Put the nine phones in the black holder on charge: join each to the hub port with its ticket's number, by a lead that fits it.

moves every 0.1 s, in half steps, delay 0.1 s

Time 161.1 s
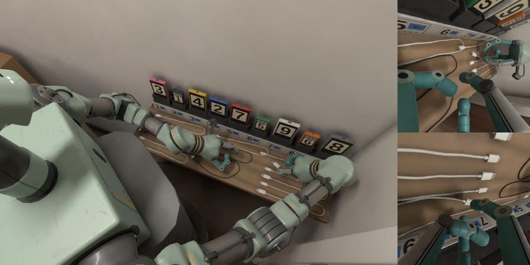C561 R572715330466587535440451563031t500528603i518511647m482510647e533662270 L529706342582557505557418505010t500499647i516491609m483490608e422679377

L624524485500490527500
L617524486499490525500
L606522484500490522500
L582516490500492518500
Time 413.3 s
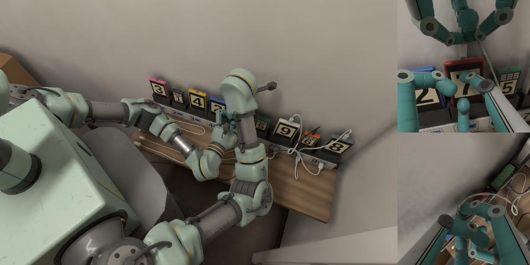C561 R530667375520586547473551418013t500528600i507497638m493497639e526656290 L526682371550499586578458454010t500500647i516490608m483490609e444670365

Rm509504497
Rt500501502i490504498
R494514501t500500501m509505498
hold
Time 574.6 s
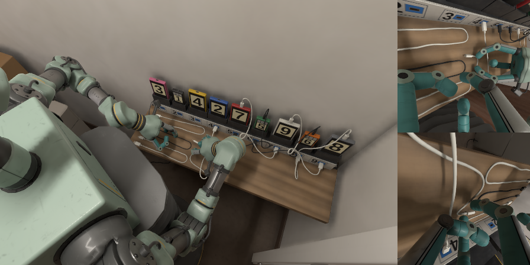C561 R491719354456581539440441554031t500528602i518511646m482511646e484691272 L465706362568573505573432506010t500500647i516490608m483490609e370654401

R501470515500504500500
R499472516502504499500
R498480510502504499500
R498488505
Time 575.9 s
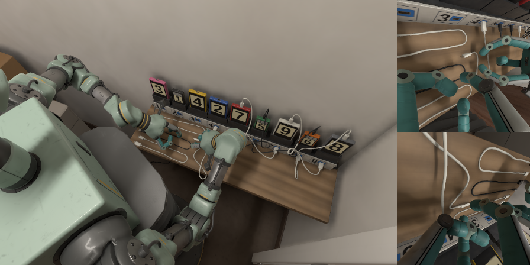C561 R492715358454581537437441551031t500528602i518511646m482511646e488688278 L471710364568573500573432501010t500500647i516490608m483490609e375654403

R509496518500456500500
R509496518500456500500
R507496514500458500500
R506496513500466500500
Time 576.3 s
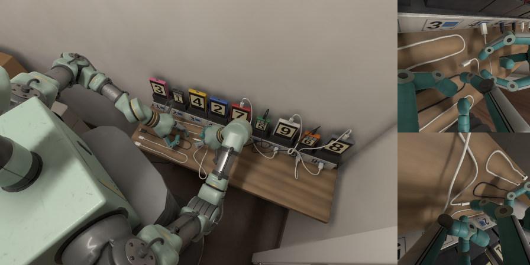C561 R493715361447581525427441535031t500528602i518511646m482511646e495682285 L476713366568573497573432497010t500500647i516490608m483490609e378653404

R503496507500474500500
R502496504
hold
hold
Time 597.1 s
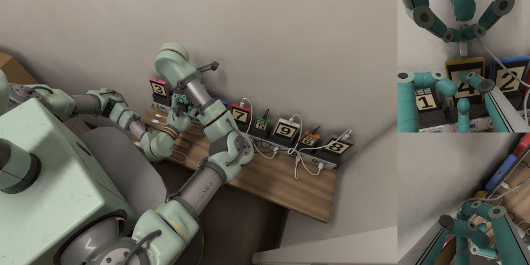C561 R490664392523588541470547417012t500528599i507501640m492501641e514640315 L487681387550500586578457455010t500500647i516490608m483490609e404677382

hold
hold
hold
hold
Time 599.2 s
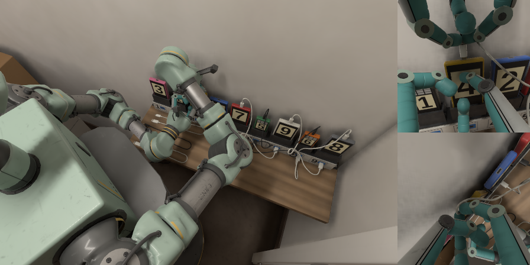C561 R490666391523588542470547417014t500528601i507497638m492497639e513642314 L487681387550500586578457454010t500500647i516490608m483490609e404677382

hold
hold
R503514496
R502516499
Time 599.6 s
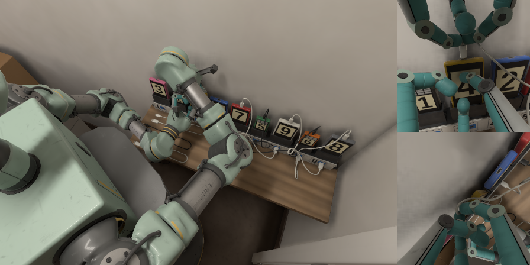C561 R490667391523588542470547417014t500528601i507497638m492497639e513642314 L487681387550500586578457454010t500500647i516490608m483490609e404677382

R502520499
R502524499
R503528496e492524493
R503524496
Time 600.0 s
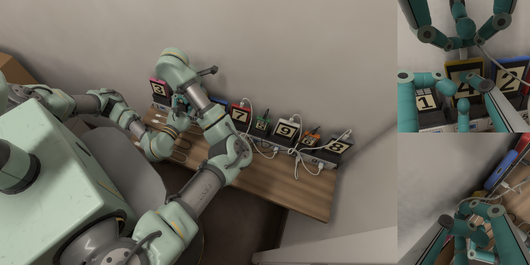C561 R490668391523588542470547417014t500528601i507496638m492496638e513643313 L487681387550500586578457454010t500500647i516490608m483490609e404677382

R503524496t500500498
R504518500m509505498
R505510502 Lt500506502
R506502504i492504499
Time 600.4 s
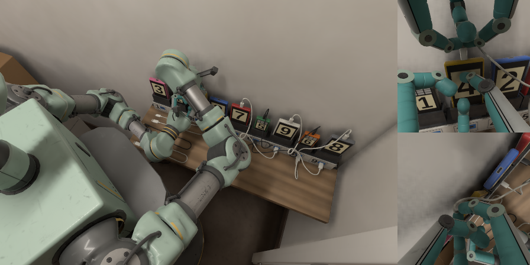C561 R490668391523588542470547417015t500528599i508494637m492494637e513644313 L487681387550500586578457454010t500500647i516490608m483490609e404677383

R506494504t500500501
R506488504 Lt500505503
R505488502
R504490500 Lt500504503
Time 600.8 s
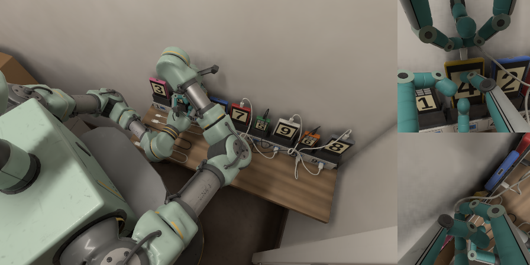C561 R490667392522588541470546417013t500528600i507498639m492498639e513642314 L487681388550500586578457454010t500501646i516490608m483490609e404677382

hold
R502494499t500500499i493500497
Rt500499498i493500497
Ri492501497
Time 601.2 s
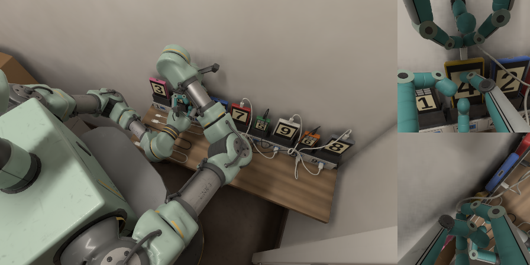C561 R491667392522588541470546417012t500528600i507500641m492500640e513642314 L487681388551499586578457454010t500501647i516490608m483490609e404677382

Rm509501496 Lt500504503
Rt500500501i508504502m492504502
R501498497i506503499m494503499
Ri506502499m494502499
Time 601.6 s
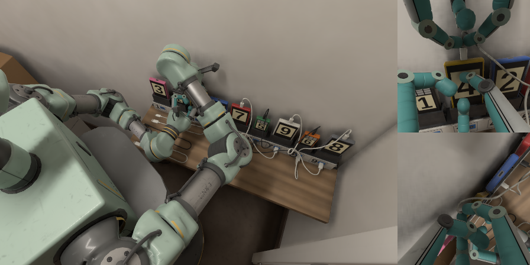C561 R491666392523588541470546417018t500527599i510503641m488503641e513641314 L487681387551499586578457454010t500500647i516490608m483490609e404677382

Rt500501502i508505502m492505502
Rt500501502i508507505m493507505 L501498506
Ri504505504m498505504
Rt500500498i502503503m501503503
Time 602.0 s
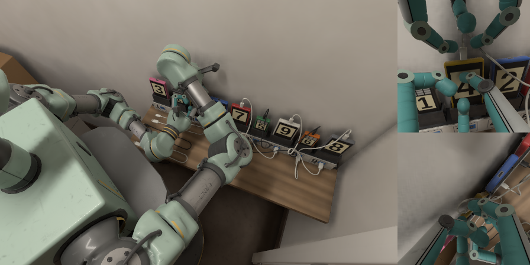C561 R491666392522588541470546417030t500528601i518509644m481509644e513642314 L487681387551499586578457454010t500500647i516490608m483490609e404677382

Rm501501502
Ri500501502m500501502
Lt500505502
hold
Rt500500501
Lt500504502
Rt500500502
Rt500500502
R498496496t500500503
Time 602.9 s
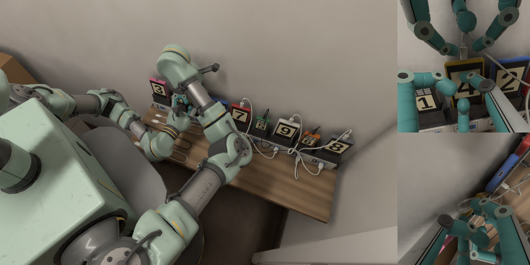C561 R491666392522588541470546417031t500528601i518510647m481510647e513642314 L487681388551499586578457454010t500500647i516490608m483490609e404677382

R497496493t500500502 L499498503
R496494487505500497500 L496498497
R492490479511500495500 L493498490t500503502
R489488472520500490500 L487498477498500501500
R485484465528502489500 L480498463
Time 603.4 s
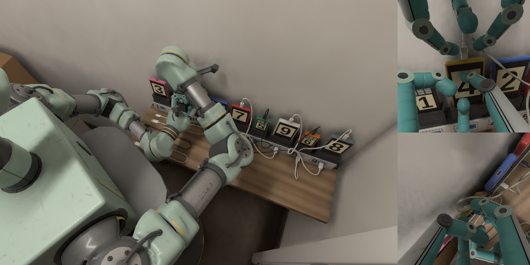C561 R490666391524587544471549418031t500528603i518510647m481510647e515643312 L486681387550500586578457454012t500503648i516490608m483490609e404678382

R483486464530506492500e508538471 L476504454493506503500t500498499e489510487
R483488466524512499500e502534477 L473510453487512504500t500497498
R484494472514518511500 L472520460477518507500
R489500481504526522500 L473528467470524508500
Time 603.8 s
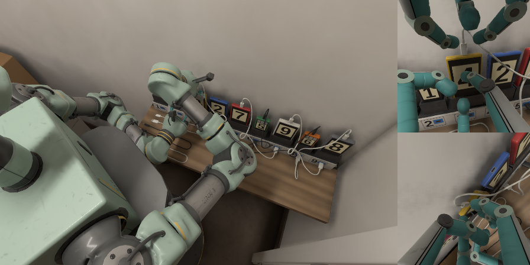C561 R488664386529578555470562428031t500528603i518510647m481510647e515648309 L483683381554505584577456453010t500501647i516490608m483490609e401680380

R489502486497530530500 L476532474465528510500
R490504489494532534500 L477536476463530511500
R491504486492532535500 L477536476461530512500
R491504486491532536500 L478536473461532512500
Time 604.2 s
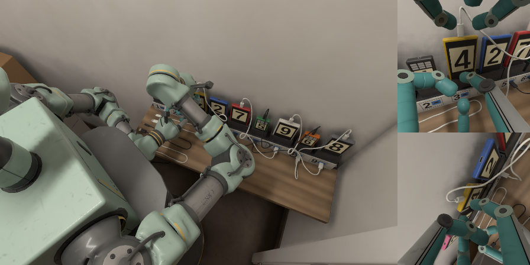C561 R486665384524583550449555434031t500528603i518510647m481510647e515647309 L479689376565523573572451451010t500500647i516490608m483490609e394675386

R490504485491534536500 L479536475461532512500
R491504486491534537500e503494501 L479536475461532512500
R491504486491534537500e504498498 L478536477460532513500
R493504486491532537500e505502496 L478536477460532513500
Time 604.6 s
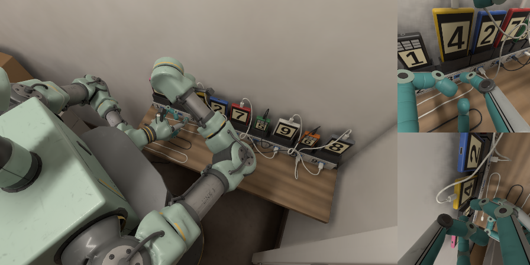C561 R484666382515589542428539443031t500528603i518510647m481510647e516646310 L476696372574541553567445450010t500500647i516490608m483490609e388666395

R492504484491532536500e506502495 L478536477461532512500
R493504486492532535500 L480536476461530512500
R491504486492534535500 L480536476461532512500
R493506486491534537500 L480536476460532513500
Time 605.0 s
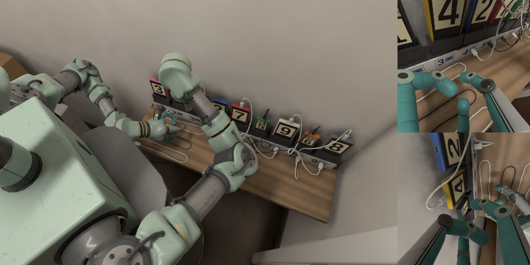C561 R483668380504593536412520456031t500528603i518510647m481510647e517646309 L473703368578555529562438451010t500500647i516490608m483490609e382655404

R492506484491534537500 L480538476461532512500
R492506484491532537500 L481536478463530511500
R491506486493532537500 L484530481468526511500
R491506486492532535500 L488522484475520508500
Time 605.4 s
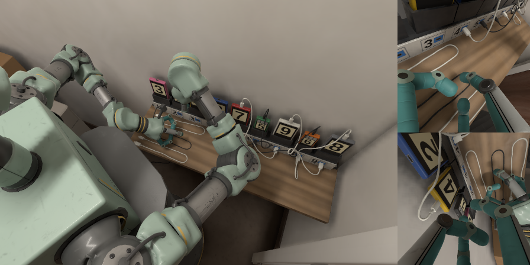C561 R481669378491594532404499473031t500528603i518510647m481510647e519647306 L470709364577564503558432455010t500500647i516490608m483490609e378645408

R493506486491532536500 L492512488483514506500
R492504484491532536500e501526479
R492506484491532537500
R492508484493534537500 L498498496
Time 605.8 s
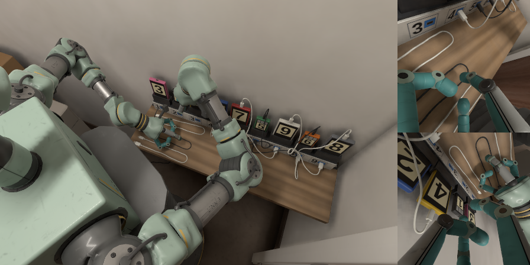C561 R480670376477593530403479492031t500528603i518510647m481510647e520651303 L468712362575566491557430457010t500500647i516490608m483490609e378642409

R493506486492532535500
R493506486491532533500
R492504488494526529500
R495504489495520522500
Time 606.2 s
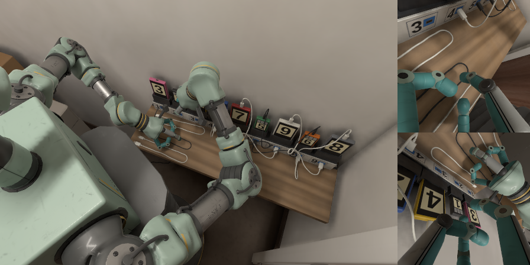C561 R478672374465588531409460511031t500528603i518510647m481510647e520655298 L468712362575566491557430457010t500500647i516490608m483490609e377642409

R497500493498512514500
hold
R498498496
hold
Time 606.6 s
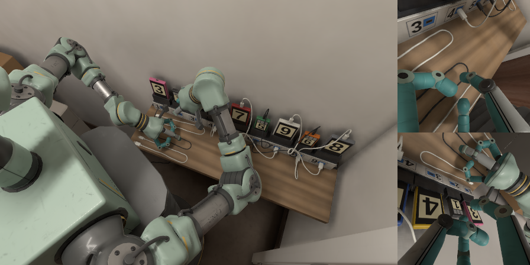C561 R477672373460586532413453518031t500528603i518510647m481510647e520657297 L468712362575566491557430457010t500500647i516490608m483490609e377642409

hold
B497502504
B488509514
R496496495500500500500 B475519529
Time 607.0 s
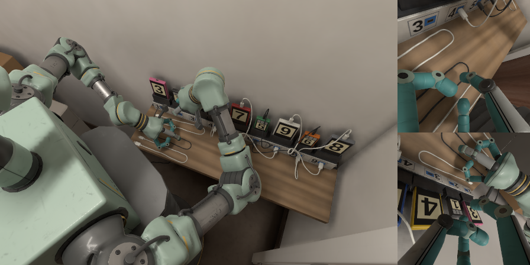C561 R475673374459586532413453516031t500528603i518510647m481510647e517657298 L466712363574567492558430458010t500500647i516490608m483490609e373642408

B463527542
B456532549
B455533551
B459530547
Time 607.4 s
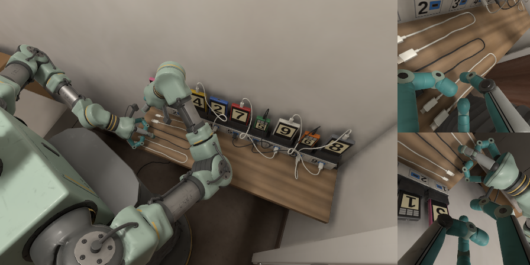C561 R437672377456586526412453504031t500528603i518510647m481510647e493657309 L430712365575566502563430466010t500500647i516490608m483490609e334642398

B468523538
B480515524
hold
hold
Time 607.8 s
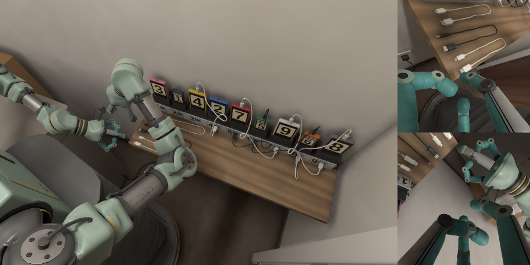C561 R418672377454586522412453497031t500528603i518510647m481510647e479657312 L412711364575566508565430471010t500500647i516490608m483490609e315643390

hold
hold
hold
hold
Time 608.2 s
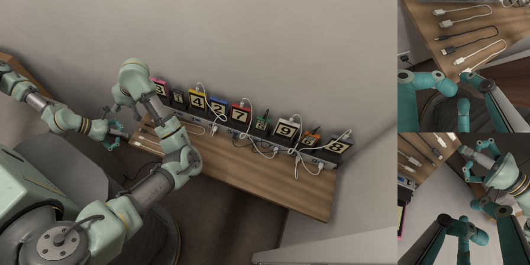C561 R421672378453586522412453498031t500528603i518510647m481510647e479657313 L414712365574566508565430471010t500500647i516490608m483490609e314642390

hold
hold
hold
hold
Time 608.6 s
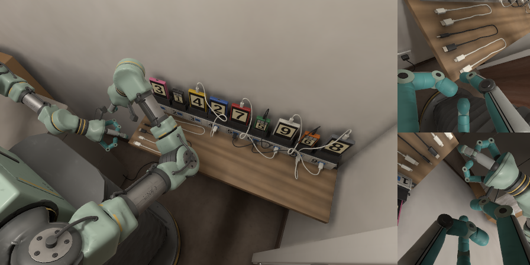C561 R420672378454586522412453498031t500528603i518510647m481510647e479657313 L413712365575566508565430471010t500500647i516490608m483490609e314642390

hold
hold
R502508490499502503500
R510526484498506505500
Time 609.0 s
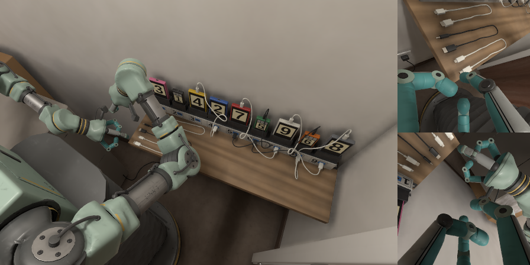C561 R420672378454586522412453498031t500528603i518510647m481510647e479657313 L413712365575566508565430471010t500500647i516490608m483490609e314642390

R520554473494512512500
R527578460492516515500
R534598450492520520500e492588406
R535612443491522522500e484594392
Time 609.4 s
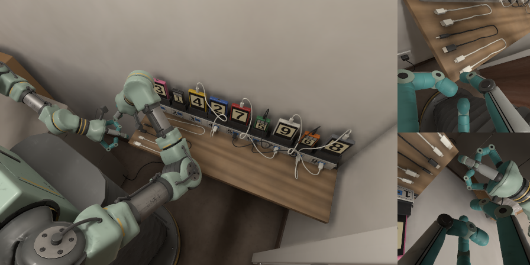C561 R423683373449583523416446506031t500528603i518510647m481510647e480667303 L414712365575566508565430471010t500500647i516490608m483490609e314642390

R536618441489524523500e477592384 L501498497496500502500
R536620441489524523500e476580385 L501498497491500504500
R535616443488522521500e473568393 L504498498483500506500
R535608448490522520500 L504500498476500509500
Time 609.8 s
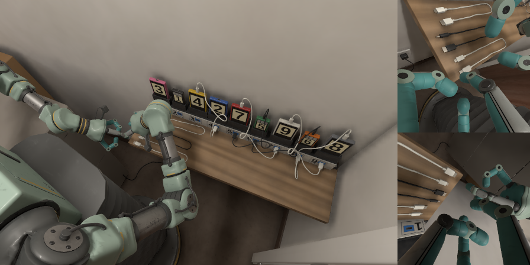C561 R429703364441577525425437520031t500528603i518510647m481510647e476681284 L414712365574568505566430474010t500500647i516490608m483490609e315641391

R528586457493518517500 L504500498470500512500
R520562468494512512500 L504500498469500513500
R510534480 L503498496472500511500
R506516488499504503500 L504498498479500508500
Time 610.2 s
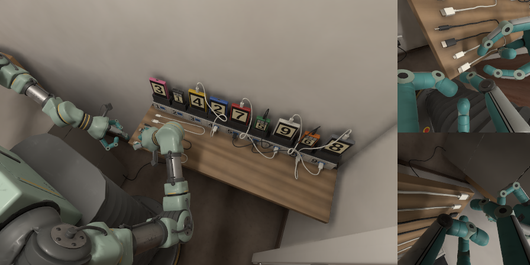C561 R432715358438573527432432528031t500528603i518510647m481510647e473686274 L414712364569572494571431485010t500500647i516490608m483490609e319635395

hold
hold
hold
hold
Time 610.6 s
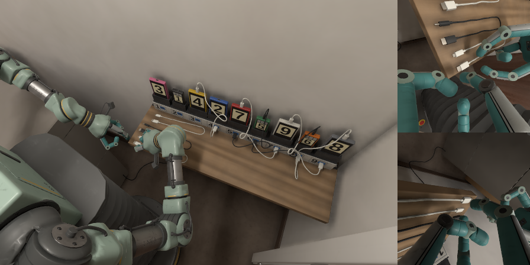C561 R433715358438573528433432529031t500528603i518510647m481510647e473687273 L414713364568573490572431489010t500500647i516490608m483490609e320633396

R497502499500498500500 L503502496
R495508503 L507508497
R489518505 L513518496501498502500
R487524506500498500500 L518524496
R488526503 L519528493
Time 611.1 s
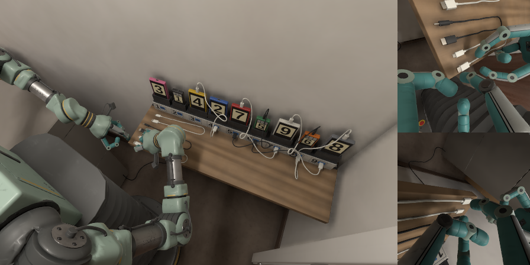C561 R432717359437573527433432529031t500528603i518510647m481510647e471687274 L415714364567573490572432489010t500500647i516490608m483490609e322636396

R492522502500498500500 L515528495498498501500
R496516500 L509522496
R499510498 L503516496
L497510499
